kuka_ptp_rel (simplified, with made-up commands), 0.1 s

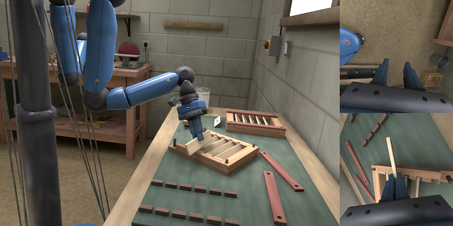R joints 33 -14 126 -27 -99 -55, 280 -463 1035, -8 -49 -87, -28 85 -45, 7. L joints 51 1 128 0 -113 -102, 314 502 1091, 16 20 -97, 76 60 25, 37. Torso joints 838. Base. Camera -377 -1051 1388, 63 72 -30, 76 -65 6

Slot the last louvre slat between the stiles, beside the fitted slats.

R: PTP_REL {A1 -6.08, A2 0.31, A3 -1.15, A4 -3.22, A5 -1.45, A6 6.91}
R: GRIP(0.0)
